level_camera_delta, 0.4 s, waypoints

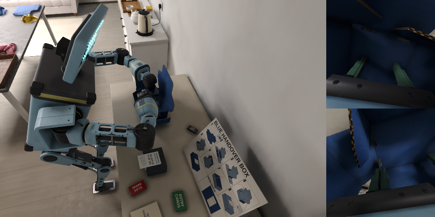R -5 939 772, 38 92 12, -30 0 95, 3. L -64 982 924, 0 100 -1, 95 0 30, 70. Base. Camera 997, 2 75 66, 100 -3 0

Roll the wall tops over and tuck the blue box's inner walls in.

R500511501501499499502 L500506502501499500500 B500500500
